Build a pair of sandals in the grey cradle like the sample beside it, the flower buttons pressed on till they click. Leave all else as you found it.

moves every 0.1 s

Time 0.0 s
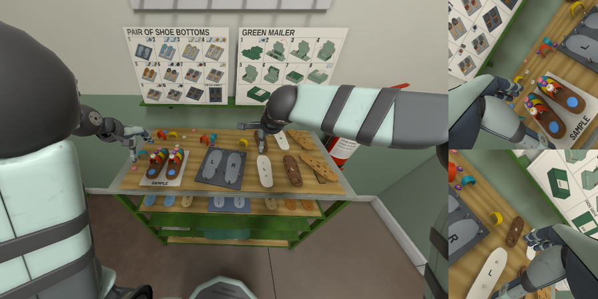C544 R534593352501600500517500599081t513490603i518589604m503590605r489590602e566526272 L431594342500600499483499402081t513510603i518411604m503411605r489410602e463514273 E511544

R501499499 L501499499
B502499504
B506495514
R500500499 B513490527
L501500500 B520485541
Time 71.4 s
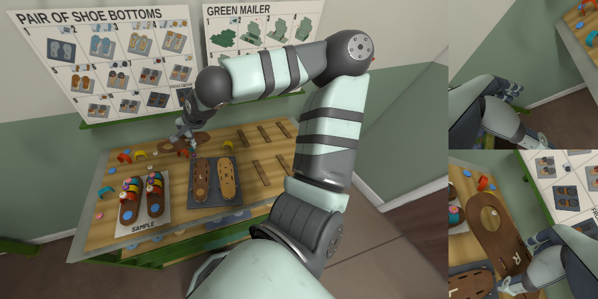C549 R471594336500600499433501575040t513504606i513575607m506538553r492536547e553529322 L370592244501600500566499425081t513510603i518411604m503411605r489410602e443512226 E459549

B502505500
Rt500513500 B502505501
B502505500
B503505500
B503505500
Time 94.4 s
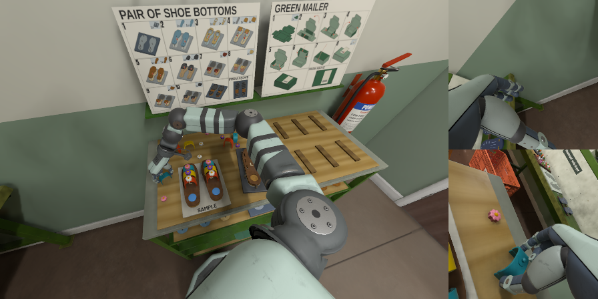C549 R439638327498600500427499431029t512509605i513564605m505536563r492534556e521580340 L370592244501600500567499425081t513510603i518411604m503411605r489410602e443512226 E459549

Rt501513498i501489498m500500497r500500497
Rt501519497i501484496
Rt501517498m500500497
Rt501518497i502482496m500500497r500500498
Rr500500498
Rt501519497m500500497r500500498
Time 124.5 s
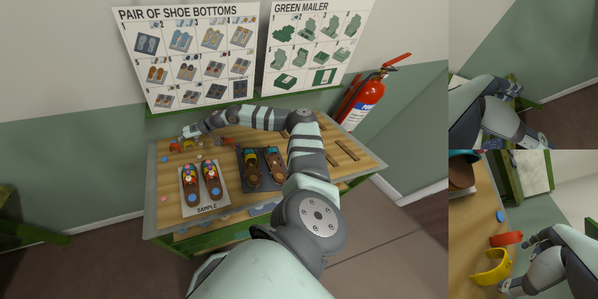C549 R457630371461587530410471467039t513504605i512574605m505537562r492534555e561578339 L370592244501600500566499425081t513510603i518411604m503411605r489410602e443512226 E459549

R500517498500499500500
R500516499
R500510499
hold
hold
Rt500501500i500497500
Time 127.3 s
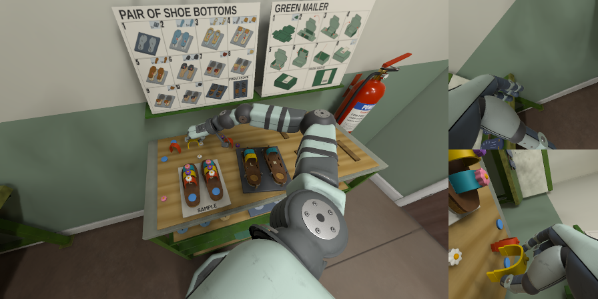C549 R466624365462587531409471469028t512511605i512564605m505538553r492535548e573576334 L370592244501600500566499425081t513510603i518411604m503411605r489410602e443512226 E459549

R560491499500504500500r500501499
R561494499500505500500
R560494497500505500500
R560494494500504500500
R560494491500504500500e533509457
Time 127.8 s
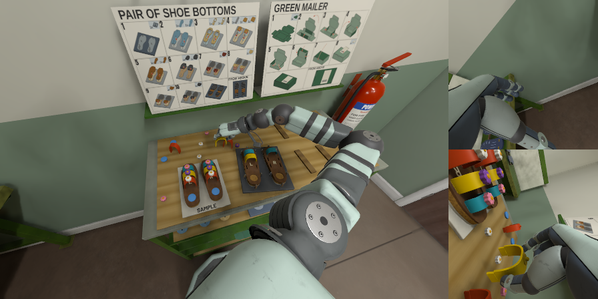C549 R500620364464587534407471477028t512511605i512564605m505538553r492536547e596581315 L370592244501600500566499425081t513510603i518411604m503411605r489410602e443512226 E459549

R560494488500505500500e530507456
R559494486500505499500e525505454
R558494484500505499500
R558495481499504500500
R557495480499504500500
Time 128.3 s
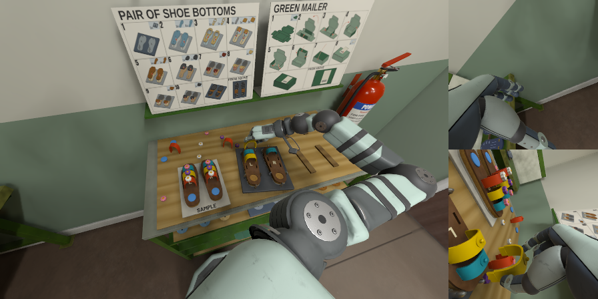C549 R529618358468587537405471485028t512511605i512564605m505538553r492536547e609585290 L370592244501600500566499425081t513510603i518411604m503411605r489410602e442512226 E459549

R556498481500505500500
R549507483500504500500
R538517486500502499500
R521522492500501499500
R507520497
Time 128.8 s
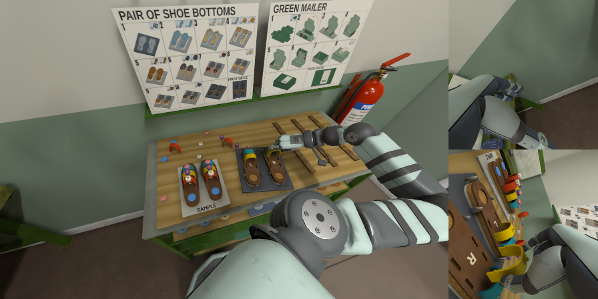C549 R554622351470587539405471491028t512511605i512564605m505538553r492536547e612584273 L369592245501600500567499425081t513510603i518411604m503411605r489410602e442512227 E459549

R500512499
R499504499
hold
hold
R501500499
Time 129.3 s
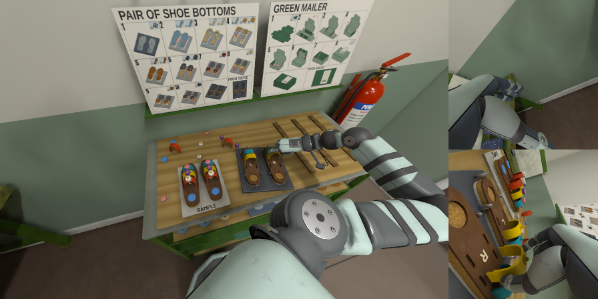C549 R554626351470587539405471491028t512511605i512564605m505538553r492536547e612585273 L369592245501600500566499425081t513510603i518411604m503411605r489410602e442512227 E459549

R502502499
R502502499500501499500
R502502499
R501504499
R500506498
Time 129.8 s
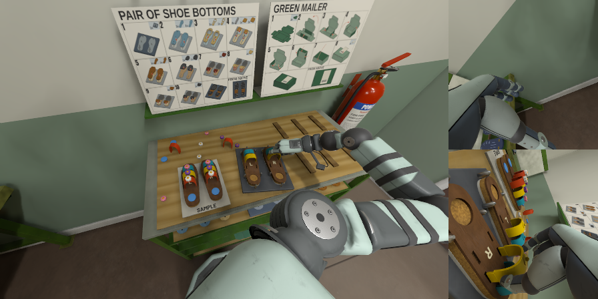C549 R555628351471587539404472492028t512511605i512564605m505538553r492536547e612585273 L369592245501600500567499425081t513510603i518411604m503411605r489410602e442512227 E459549

R500507498
R500507498
R500507498
R501508498
R501506498
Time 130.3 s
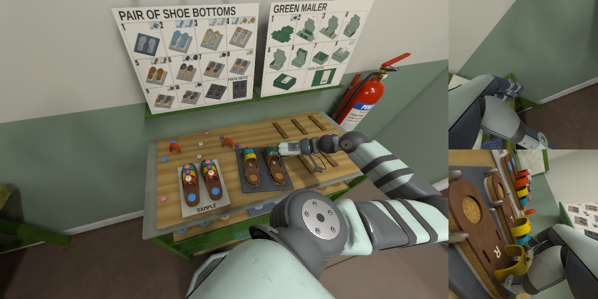C549 R555631351471587540404472492028t511511604i511565605m505538553r492536547e612586273 L369592245501600500566499425081t513510603i518411604m503411605r489410602e442512227 E459549

hold
hold
R500500499t502513499i503485498
R499496500t501504500i501495500
Rt500499500i500501500
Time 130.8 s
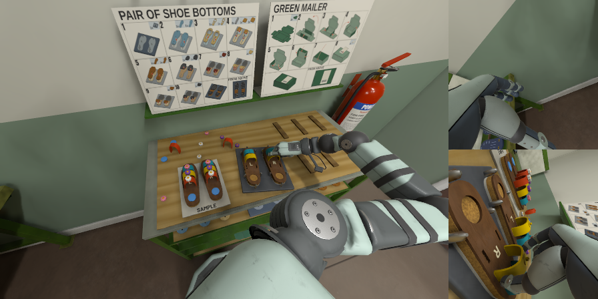C549 R555631351471587539404472492028t512510605i512565605m505538553r492536547e612586273 L369592245501600500567499425081t513510603i518411604m503411605r489410602e442512227 E459549

hold
R500498498t499500500i499501500
Rt499500500i499501500
Rt500497500i500503500
Rt500494500i500507500m500499503r500499502
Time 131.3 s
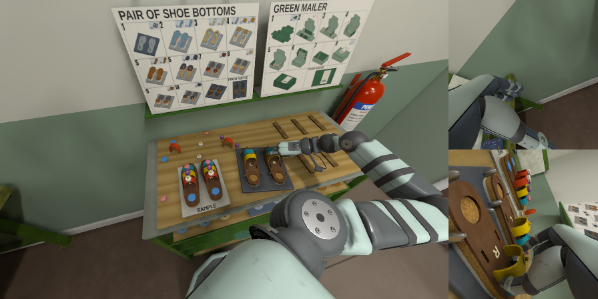C549 R555631351471587539404472492033t511508605i511568605m505538553r492536547e612585273 L369592245501600500567499425081t513510603i518411604m503411605r489410602e442512227 E459549

Rt501495500i501506500m500500505r500499504
Rt501498500i501504500m500500506r500499504
R500498499m500500505r500499505
R500492499m500500504r500499505
R499485499t501501500i501499500m500499504
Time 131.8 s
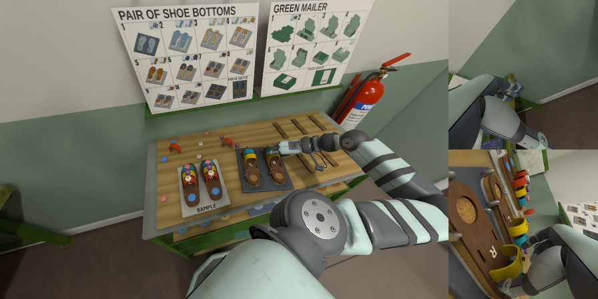C549 R555629351471587539404472492038t512505605i512573605m505537560r492534554e612585273 L369592245501600500567499425081t513510603i518411604m503411605r489410602e442512227 E459549

R492475498t501502500i501498500
R482469499499500499500t501507500i501493500m500499500r500500499
R465475501498501498500t500502500i500499500m500500501r499500500
R449486503498502497500
R441493507498503496500m500500501r500500501
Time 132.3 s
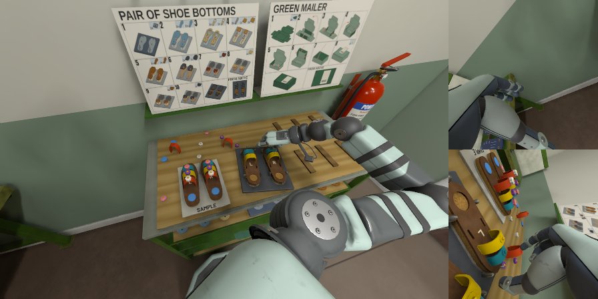C549 R539618352475589537403476495033t513508605i513571605m505536563r491533555e611584280 L369592245501600500567499425081t513510603i518411604m503411605r489410602e442512227 E459549

R439496511497503496500
R439497512497503496500t500499500
R440498510497503496500
R440497504497503496500
R439497499497503496500
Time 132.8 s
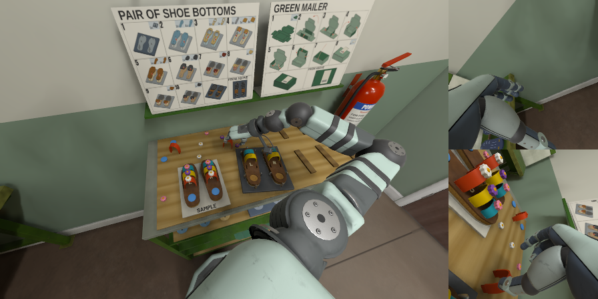C549 R507617356485593533401483501034t513507605i513571605m505536563r492533555e601580309 L370592244501600500567499425081t513510603i518411604m503411605r489410602e442512226 E459549

R439497494498503496500
R439498491497504496500
R439498493497504496500
R439498497497503497500
R439497499497503497500
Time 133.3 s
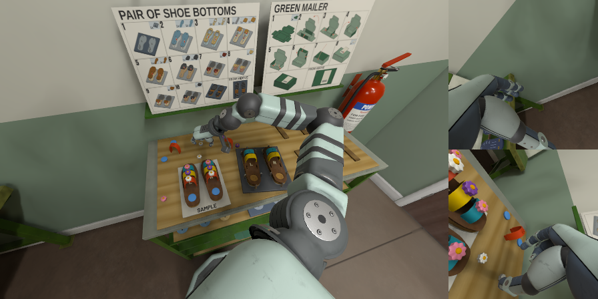C549 R475617354493596528401491508034t513507605i513571605m505536563r492533555e573573334 L370592244501600500567499425081t513510603i518411604m503411605r489410602e443512226 E459549

R439498501497503496500
R439499502497503496500
R440502504497503497500e432493510
R451511509497502497500e443504505
R465520515498501498500e458510502
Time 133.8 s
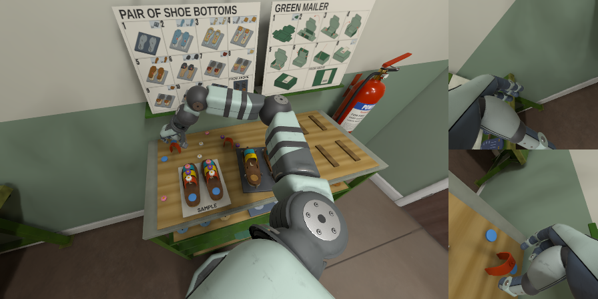C549 R446620357502598522401499514034t513507605i513571605m505536563r492533555e539569342 L370592244501600500567499425081t513510603i518411604m503411605r489410602e444512226 E459549

R481522516e478509500
R493519513e491508500
R499510506e495507501
hold
hold
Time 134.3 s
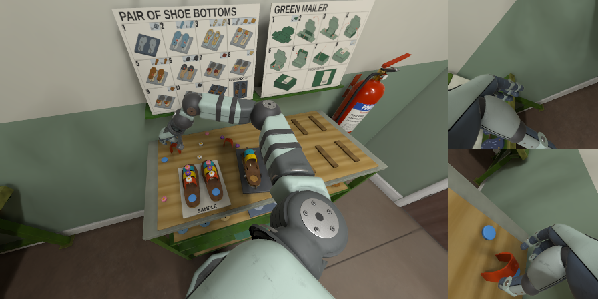C549 R442627362502598522401499514034t513507605i513571605m505536563r492533555e533573342 L370593244501600500567499425081t513510603i518411604m503411605r489410602e443512226 E459549

hold
hold
R501499500
R500502502
R499508508
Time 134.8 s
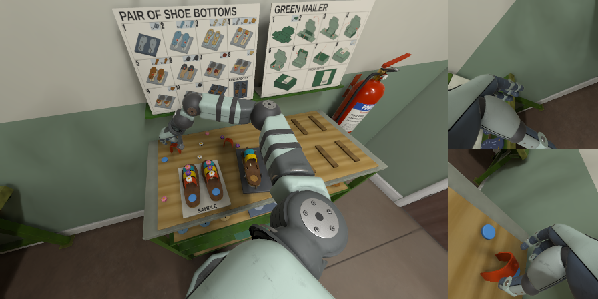C549 R442628363501598522401498514034t513507605i513571605m505536563r492533555e533573342 L370593244501600500567499425081t513510603i518411604m503411605r489410602e443512226 E459549

R498514510
R499518507500501500500
R500516503
R501509500
hold
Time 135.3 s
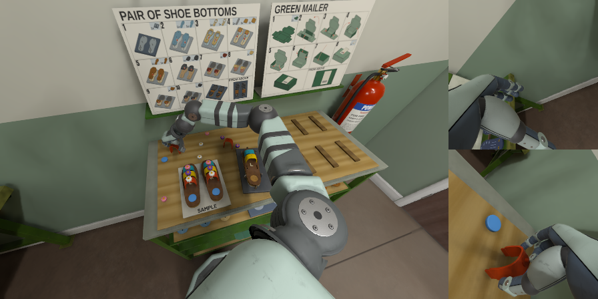C549 R442635366502598522401498515034t513507605i513571605m505536563r492533555e532576342 L370593244501600500566499425081t513510603i518411604m503411605r489410602e443512226 E459549

hold
Rt500503500i500497500
R500499499t500505500i500495500
hold
Rt500504500i500495500
Rt500504500i500495500
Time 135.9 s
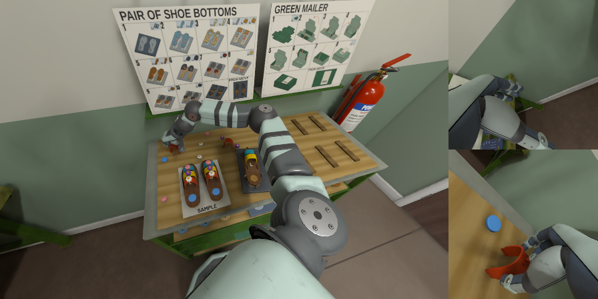C549 R442635366502598522401498515027t513511605i513566605m505536563r492533555e532577342 L370593244501600500566499425081t513510603i518411604m503411605r489410602e443512226 E459549

Rt500504500i500495500
Rt499500500i500499500
Rt500506499i501494499m500500499r500500499
Rt501513498i502487498m500500497r500500498
Rt502518497i502483497r500500497
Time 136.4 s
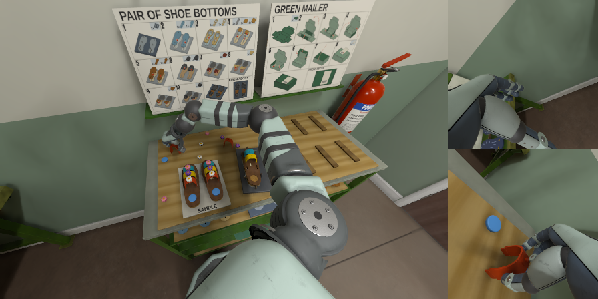C549 R442635366502598522401498515024t513513604i513563605m505536561r492534554e532576342 L370593244501600500567499425081t513510603i518411604m503411605r489410602e443512226 E459549

Rm500500497
Rt501519497i501482496m500500497r500500498
Rr500500498
Rt501518496m500500497r500500498
Rr500500498
hold
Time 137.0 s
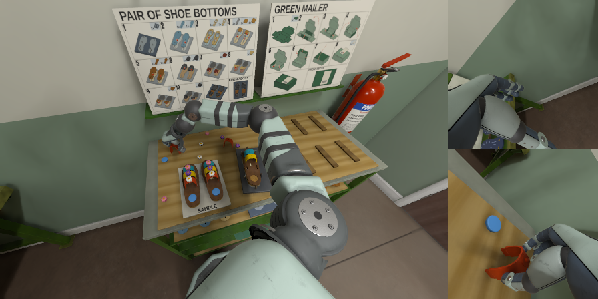C549 R442635366502598522401498515023t513514604i512563605m506536556r492534550e532576342 L370593244501600500567499425081t513510603i518411604m503411605r489410602e443512226 E459549

Rm500500497r500500498
hold
R501500499
Rm500501499r500501499
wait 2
R502494498
R502486496m500501499r500501499
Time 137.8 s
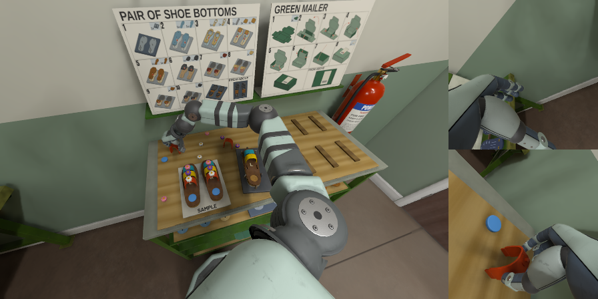C549 R442634365502598522401499515024t513514604i512563605m506537553r492535548e532576342 L370593244501600500567499425081t513510603i518411604m503411605r489410602e443512226 E459549

R502475492
R506468486500499500500
R520464480500498500500e519486499
R535466478500497500500e532490499
R549475480500496500500
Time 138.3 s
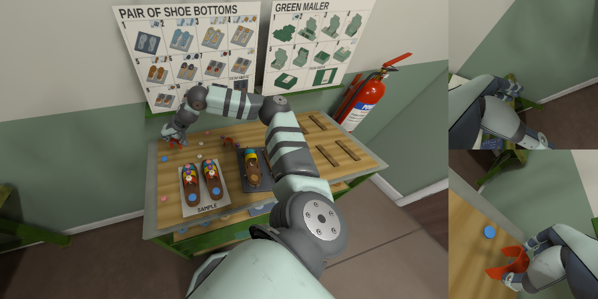C549 R450618358501598522401498512024t513514604i512563605m505538552r492535547e541569342 L370592244501600500566499425081t513510603i518411604m503411605r489410602e444512226 E459549

R557485483500495500500
R561493485499495499500
R561493486499496500500
R561494486500496500500
R561494488500495499500
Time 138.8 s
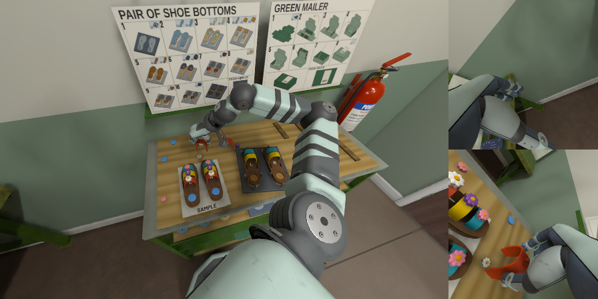C549 R477613351499598522400498505024t513514604i512563605m505538552r492535547e571570334 L370592244501600500566499425081t513510603i518411604m503411605r489410602e443512226 E459549

R562494493500495499500
R562494499499496500500
R562493501499496500500
R561494499500495499500
R560499491500496499500e532515461
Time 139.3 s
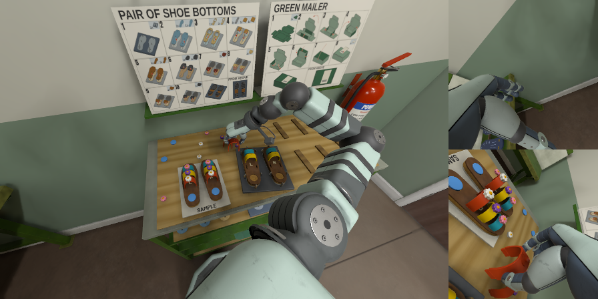C549 R513610350498598522400498496024t513514604i512563605m505538552r492535547e595578316 L370592244501600500566499425081t513510603i518411604m503411605r489410602e442512226 E459549

R554505483500496500500e531510456
R538518475e528504455
R518529473500498499500e518502462
R506530481
R500524493
